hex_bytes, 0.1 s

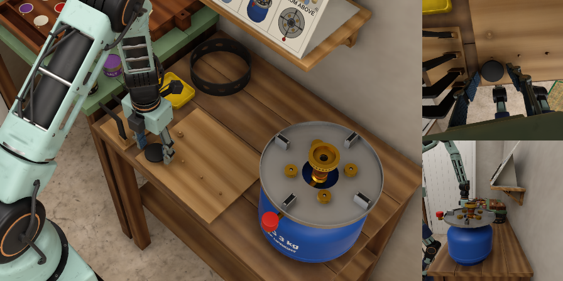R -157 1177 791, 0 100 0, 82 0 -57, 67. Camera 1214, -2 82 57, 100 2 0

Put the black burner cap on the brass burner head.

7F97F8802800800800CD2
